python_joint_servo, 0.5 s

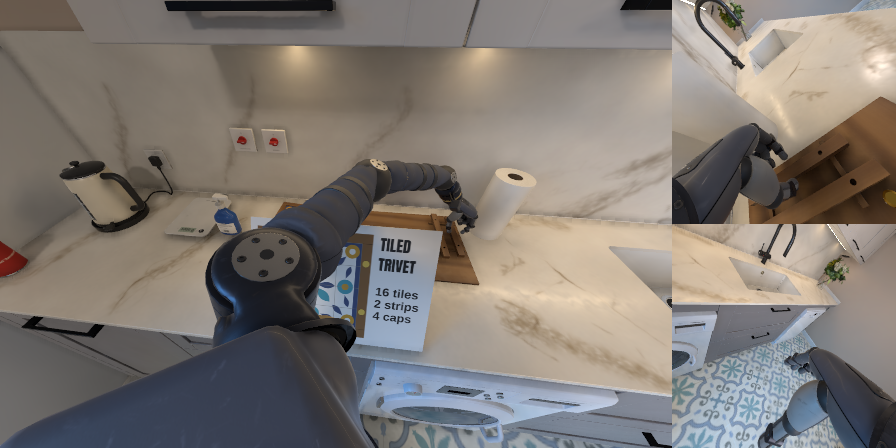R joints 13 62 27 121 68 -103 16, 425 -439 277, 0 0 -100, 100 0 0, 96, tips 15 -12 123, 21 106 124, 4 106 125, -13 107 122, -28 104 102. L joints 80 42 -102 37 131 -45 -53, 698 413 45, 0 0 -100, -86 51 0, 17, tips 15 -24 124, 15 -70 125, 6 -44 74, -10 -40 66, -22 -39 60. Torso joints 823. Base. Head 66 43. Camera 84 75 598, 30 67 -68, 91 -41 0
right.servo_j([0.230, 1.090, 0.468, 2.109, 1.193, -1.794, 0.286])
right.gripper.move(0.096)
right.move_thumb(0.015, -0.012, 0.123)
right.move_index(0.021, 0.106, 0.124)
right.move_middle(0.004, 0.106, 0.125)
right.move_ring(-0.013, 0.107, 0.122)
right.move_little(-0.028, 0.104, 0.102)
left.servo_j([1.391, 0.734, -1.789, 0.653, 2.288, -0.789, -0.919])
left.gripper.move(0.017)
left.move_thumb(0.015, -0.024, 0.124)
left.move_index(0.015, -0.070, 0.125)
left.move_middle(0.006, -0.044, 0.074)
left.move_ring(-0.010, -0.040, 0.066)
left.move_little(-0.022, -0.039, 0.060)
torso.move(0.823)
base.move(0.000, 0.000, 0.000)
head.move(1.150, 0.752)

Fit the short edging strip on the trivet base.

right.servo_j([0.229, 1.090, 0.469, 2.110, 1.193, -1.794, 0.287])
left.servo_j([1.355, 0.715, -1.764, 0.611, 2.298, -0.787, -0.953])
left.move_index(0.015, -0.069, 0.125)
